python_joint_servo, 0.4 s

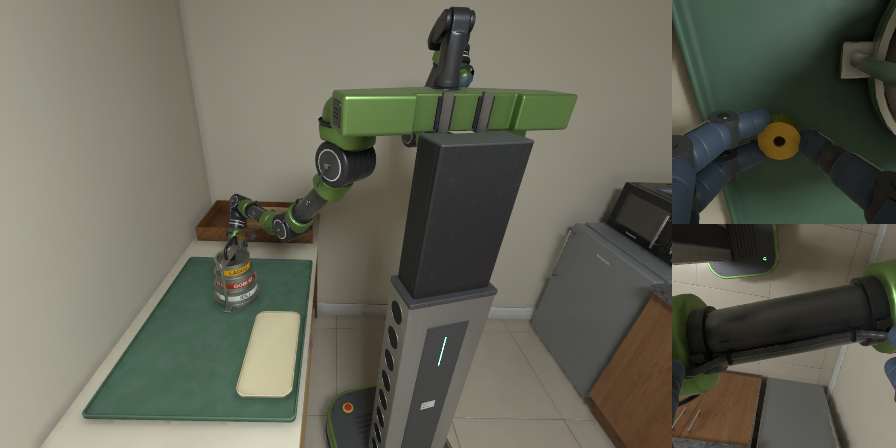R joints -5 80 126 -4 115 2, 275 -195 1513, 0 0 -100, 100 0 0, 126, tips 0 -75 146, 12 74 147, -12 74 147. L joints 29 35 55 -34 -110 -62, 531 542 887, 0 0 -100, -89 45 0, 17, tips 0 17 145, 12 -17 146, -12 -18 146. Torso joints 699. Base. Camera -692 467 1697, 84 -24 -48, -26 -96 3
right.servo_j([-0.091, 1.393, 2.194, -0.064, 1.999, 0.044])
right.gripper.move(0.126)
right.move_thumb(0.000, -0.075, 0.146)
right.move_index(0.012, 0.074, 0.147)
right.move_middle(-0.012, 0.074, 0.147)
left.servo_j([0.515, 0.605, 0.955, -0.602, -1.924, -1.086])
left.gripper.move(0.017)
left.move_thumb(0.000, 0.017, 0.145)
left.move_index(0.012, -0.017, 0.146)
left.move_middle(-0.012, -0.018, 0.146)
torso.move(0.699)
base.move(0.000, 0.000, 0.000)

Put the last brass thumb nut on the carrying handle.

left.servo_j([0.357, 0.630, 1.149, -0.702, -1.960, -1.423])
left.gripper.move(0.002)
left.move_thumb(0.000, 0.002, 0.139)
left.move_index(0.012, -0.006, 0.143)
left.move_middle(-0.012, -0.007, 0.143)
